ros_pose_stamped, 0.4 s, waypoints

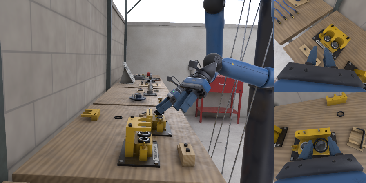R 419 -109 89, 75 -17 -64, -22 -98 0, 50. L 474 220 172, 68 21 -71, 29 -96 -1, 25. Base. Camera 862 969 348, -28 -95 -15, -96 28 3
right_pose: {position: {x: 0.4188, y: -0.1087, z: 0.0891}, orientation: {x: 0.901, y: -0.099, z: 0.419, w: 0.048}}
right_gripper: {position: 0.0498}
left_pose: {position: {x: 0.4737, y: 0.2199, z: 0.1724}, orientation: {x: -0.914, y: -0.136, z: -0.378, w: 0.059}}
left_gripper: {position: 0.0251}
base: {forward: 0.0000, left: 0.0000, turn_left: 0.000}

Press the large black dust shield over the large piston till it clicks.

right_pose: {position: {x: 0.4199, y: -0.1086, z: 0.0822}, orientation: {x: 0.901, y: -0.099, z: 0.419, w: 0.047}}
right_gripper: {position: 0.0398}
left_pose: {position: {x: 0.4736, y: 0.2199, z: 0.1724}, orientation: {x: -0.914, y: -0.136, z: -0.378, w: 0.059}}
base: {forward: 0.0001, left: -0.0001, turn_left: 0.000}
